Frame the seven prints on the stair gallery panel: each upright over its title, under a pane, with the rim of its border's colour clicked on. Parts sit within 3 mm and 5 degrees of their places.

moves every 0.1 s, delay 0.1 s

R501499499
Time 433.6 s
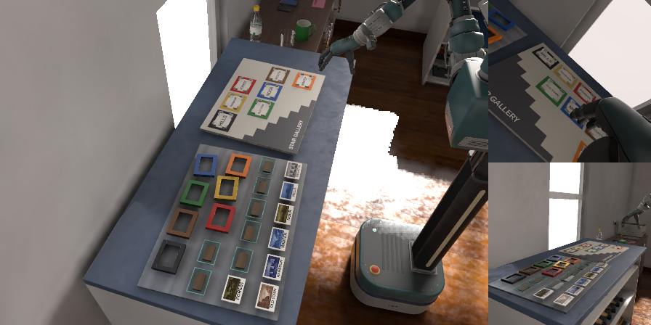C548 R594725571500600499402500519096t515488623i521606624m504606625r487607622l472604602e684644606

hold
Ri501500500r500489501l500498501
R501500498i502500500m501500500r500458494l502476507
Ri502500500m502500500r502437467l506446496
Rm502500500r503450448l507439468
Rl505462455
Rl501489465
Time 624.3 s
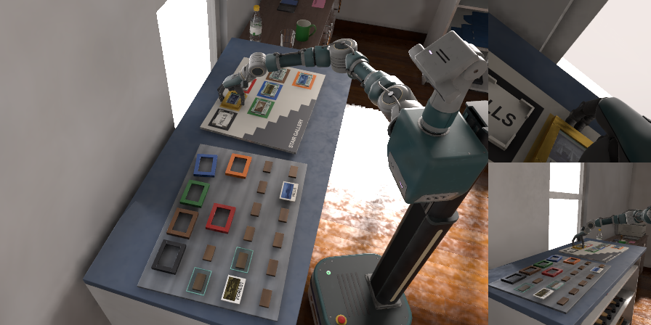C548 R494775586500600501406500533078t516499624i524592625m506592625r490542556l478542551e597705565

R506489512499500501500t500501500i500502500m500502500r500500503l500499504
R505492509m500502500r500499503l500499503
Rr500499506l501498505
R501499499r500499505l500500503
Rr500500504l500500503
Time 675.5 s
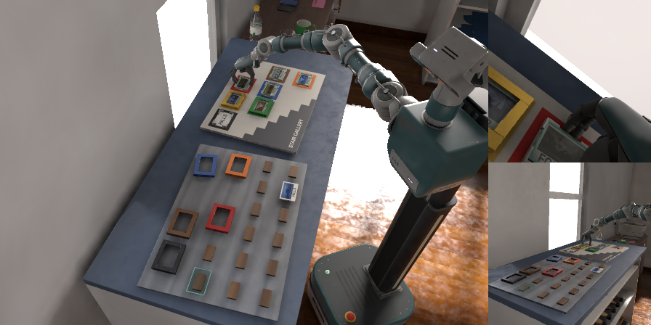C548 R506776619501600501406500533055t515510624i524581625m506580625r490543556l478542551e591694569

Rm500513500r500498506l500499503
Rt500495500i500506500m500507500r500499504l501499505
hold
R502498498t500498500i500502500m500501500r500500502l501499504
R502493498t500492500i500508500m500507500l500500502
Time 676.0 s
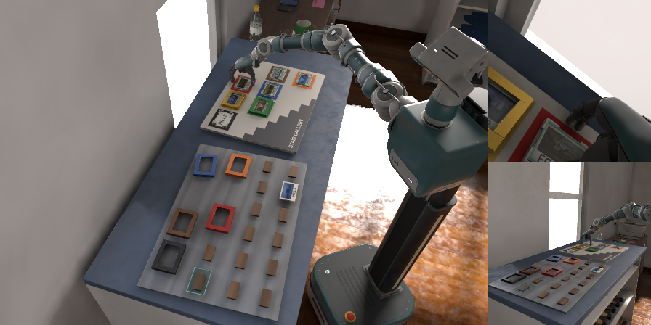C548 R505776619501600501406501533077t515501624i524592625m506593625r490541561l479539557e591694569

R501488497t500490500m500510500r500500502l500500502
R501481490i500506500r500500502
R500476480i500504500r500500502
R499478465r500500502
R497484452e517488503
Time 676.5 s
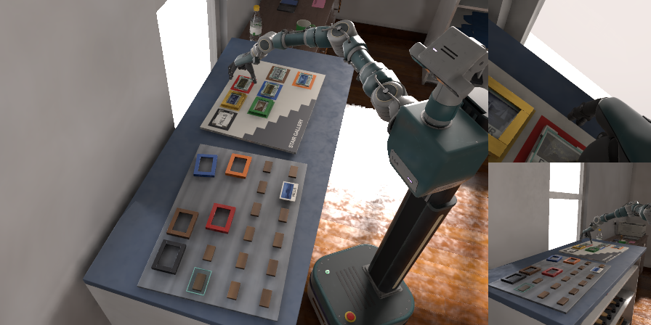C548 R505768613501600501406500533096t515491624i524603625m506603625r490541565l479539559e598688571

R496491445500499500500r500499501
R495496444
R496499444500499500500
R496499444
R496499443
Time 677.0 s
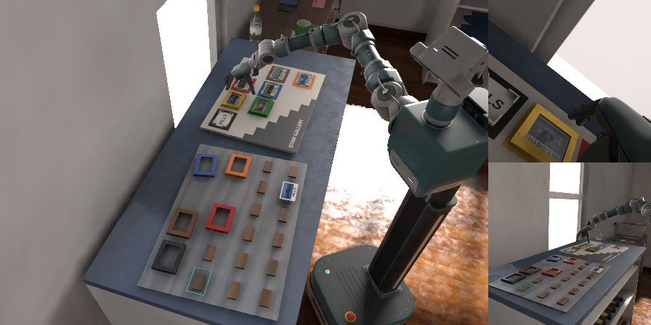C548 R502765584500600501405500531096t515491624i524603625m506603625r490540566l479539560e602684571

R495500443500499500500
R495500443
R496500444
R496500444499499500500
R496500444
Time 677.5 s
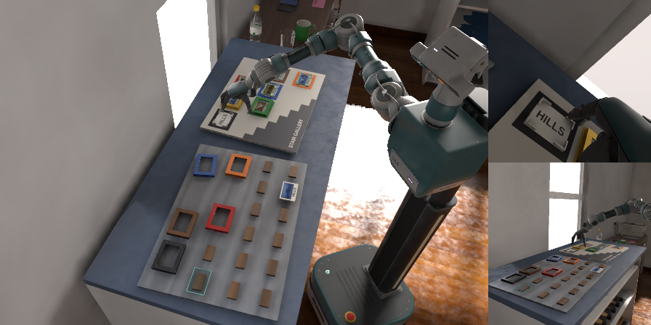C548 R499765554500600501405500530096t515491624i524603625m506603625r490540566l479539560e596688570

R496499443500499500500
R496499443500499500500
R496499444500499500500
R496500444500499500500
R496500444500498500500
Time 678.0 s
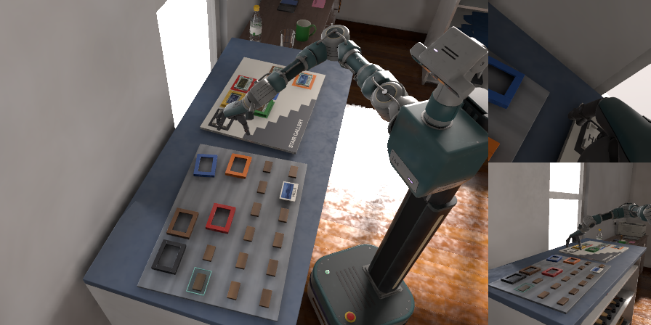C548 R496765524500600501404500529096t515491624i524603625m506603625r490540566l479539560e583698566

R496499444e468522481
R497499444e467520478
R497499443500499500500e466520474
R496500444e466521470
R496500444500499500500e467519467
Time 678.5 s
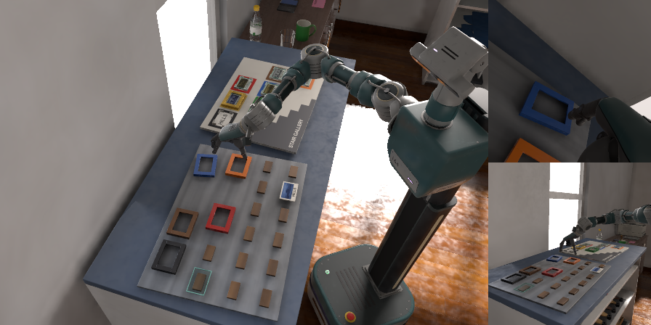C548 R493765493500600501404500526096t515491624i524603625m506603625r490540566l479539560e564710552

R496500444
R496499444500499500500
R497499444
R497499444500499500500
R496500444499498500500e477508456
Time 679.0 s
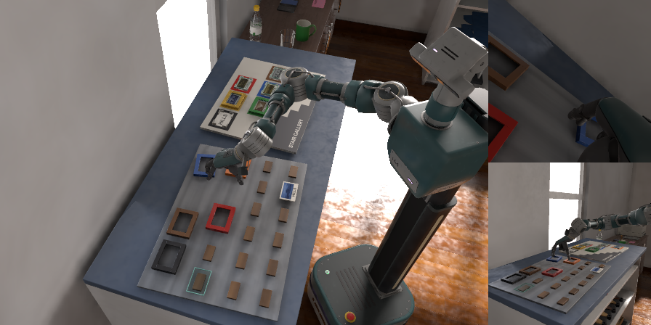C548 R490765463501600501403500525096t515491624i524603625m506603625r490540566l479539560e548719530

R496502447e480506456
R497507456500499501500e486507462
R499511467
R500512482
R501511494
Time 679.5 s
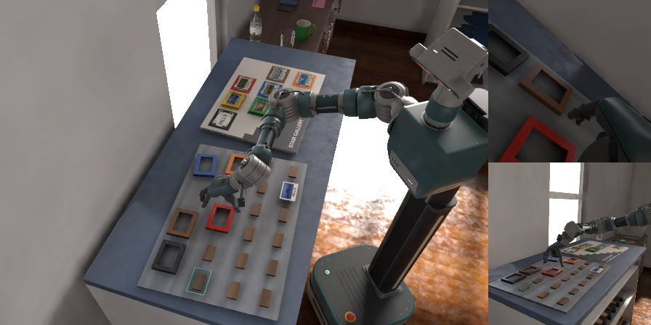C548 R488768440500600501403500523096t515491624i524603625m506603625r490540566l479539560e541723512

R502507500
R502502500
hold
hold
hold
R501499500
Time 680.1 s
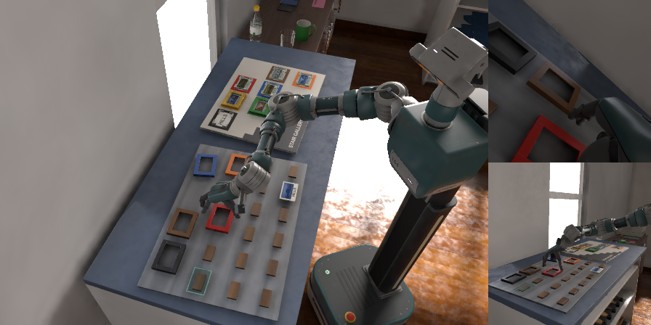C548 R488771440500600500403500523096t515491624i524603625m506603625r490540566l479539560e542724512

R500499501
hold
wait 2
R501504500t500507500i500496500m500495500
R501509500
R502512499t500506500i500496500m500495500
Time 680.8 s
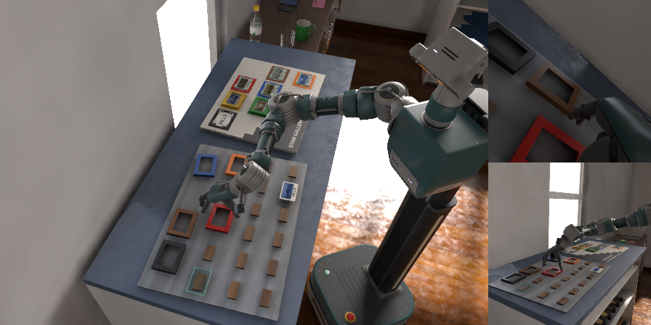C548 R488772440500600500403500523091t515495624i524600626m506601625r490540566l479539560e542724513

R502511499t500506500i500495500m500495500
R501509499t500507500i500495500m500495500
R501505500t500507500i500495500m500495500
R501502500t500507500i500495500m500495500
Rt500502500i500495500m500495500
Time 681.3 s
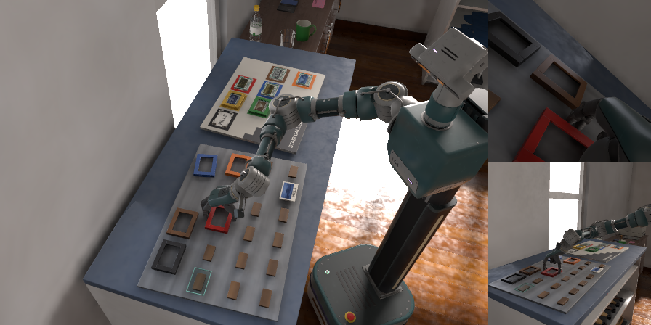C548 R488777440500600500403500523074t515504624i524593625m506593625r490540566l479539560e543726512

Rt500506500i500499500m500498500
Rt501515500i500495501m500495500r500501498l500500498
Rt501524499i499492501m500492500r500500497
Rt501524498i499489500m500489499r500500497l501500497
Ri499487500m500488499r500500497
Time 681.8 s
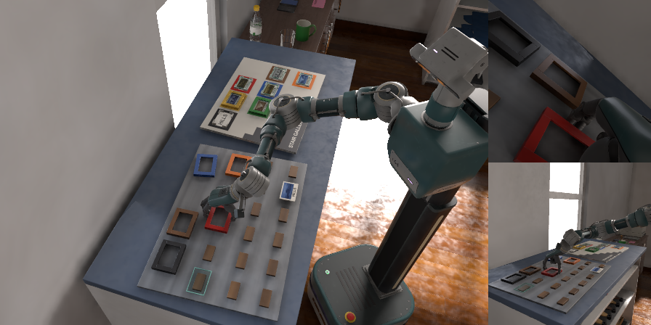C548 R488777440500600500403500523071t515507624i523593626m506593625r490540564l478539558e543726512

Rt501523498r500500497l501501498
Rr500500497l501501498
Rm500488499r500500497l500500498
R501499499l500500498
R502494499r500501497l500500498
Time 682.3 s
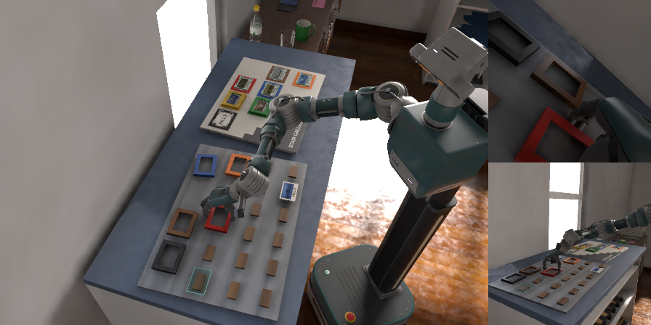C548 R488777440500600500403500523071t515507624i523592625m506592625r490540559l479540554e543726512

R502488500
R502480507l500501498
R502475517
R504477532500501499500r499501499e506485530
R506483546e512485540
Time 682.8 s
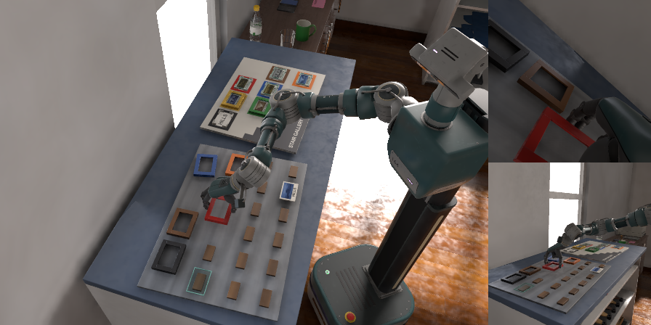C548 R489767447501600500403500524071t515507624i523592625m506592625r490541557l479541551e543721520

R506490553500501499500e519488546
R506496554500501499500r500502499l500501499e523488546
R506498554500501499500
R506499554
R506499555500501499500
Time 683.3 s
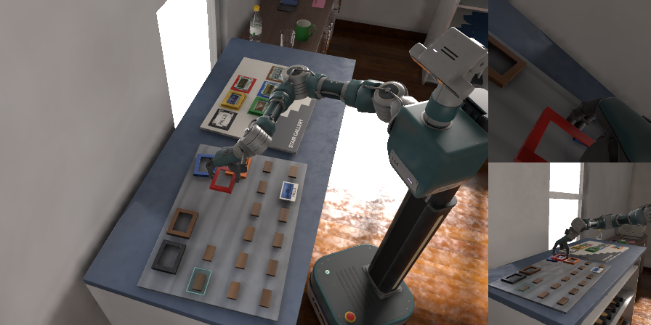C548 R492765477502600500403502525071t515507624i523592625m506592625r490543556l478542550e556714544

R506499555501501498500
R507499555
R507500555500501499500
R506499555
R506499555500501499500
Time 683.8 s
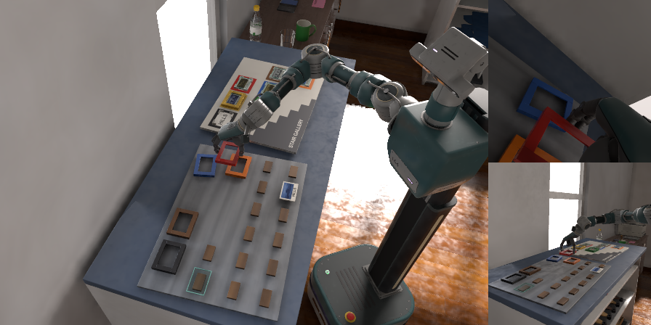C548 R495765507504600500404504527070t515507624i523592625m506592625r490543556l478542550e574704561

R506499555
R506499555500501499500
R506499555
R506499555501502499500
R507499555
